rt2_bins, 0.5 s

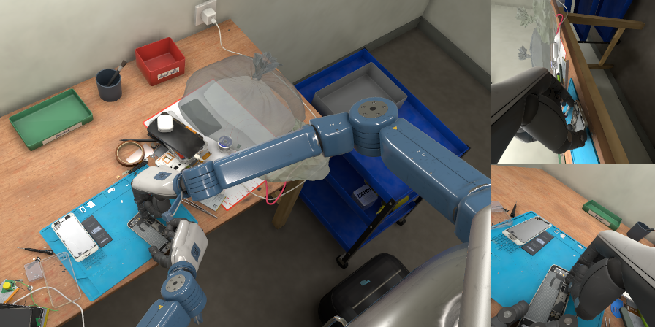R 733 130 24, -6 21 -98, 96 28 0, 0, tips 29 62 114, 24 68 177, 9 62 106, -14 57 94, -31 55 85. L 639 126 19, 73 19 -66, -26 96 -1, 38, tips 19 -24 176, 21 -105 178, 9 -62 94, -14 -59 84, -30 -58 76. Camera 178 408 1323, 35 -40 -85, -59 -79 13

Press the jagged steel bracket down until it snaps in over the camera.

0 134 122 138 128 128 128 255 128 128 128 128 126 127 128 128 128 128 128 128 128 128 128 128 128 128 128 128 128 211 128 128 128 128 128 128 128 128 128 128 128 128 128 128 128
